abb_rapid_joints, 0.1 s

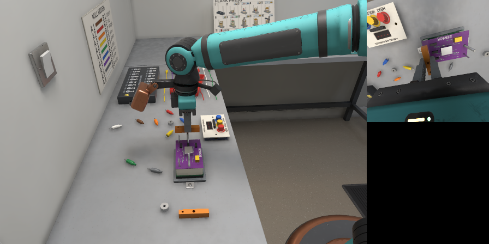R joints 4 1 104 0 75 -26, 658 -43 908, 0 0 -100, -37 93 0, 13. Base. Camera 422 576 1372, 31 -77 -56, -94 -35 -4
MoveAbsJ [4.1,1.0,104.1,0.0,74.8,-25.9], vmax, fine, tool0;
g_MoveTo 13.0;
Set_base [0.0,0.0,0.0];

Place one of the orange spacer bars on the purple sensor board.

MoveAbsJ [4.1,1.1,104.7,0.0,74.2,-26.0], vmax, fine, tool0;
g_MoveTo 8.6;
Set_base [-0.1,-0.1,0.0];
